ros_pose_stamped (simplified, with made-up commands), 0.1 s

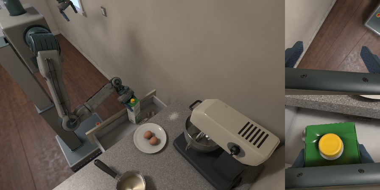R 376 -503 191, 20 -66 -72, -96 -28 -1, 66. L 420 388 540, 26 -8 -96, -86 -47 -19, 110. Camera 13 -1096 1053, 40 55 -74, 78 -63 -4
right_pose: {position: {x: 0.3759, y: -0.5027, z: 0.1907}, orientation: {x: 0.741, y: -0.558, z: 0.301, w: 0.220}}
right_gripper: {position: 0.0657}
left_pose: {position: {x: 0.4198, y: 0.3880, z: 0.5401}, orientation: {x: -0.848, y: 0.512, z: -0.136, w: 0.032}}
left_gripper: {position: 0.1100}

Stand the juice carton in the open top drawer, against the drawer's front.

right_pose: {position: {x: 0.3773, y: -0.4918, z: 0.1817}, orientation: {x: 0.741, y: -0.558, z: 0.301, w: 0.220}}
right_gripper: {position: 0.0628}
left_pose: {position: {x: 0.4194, y: 0.3886, z: 0.5400}, orientation: {x: -0.848, y: 0.512, z: -0.136, w: 0.032}}
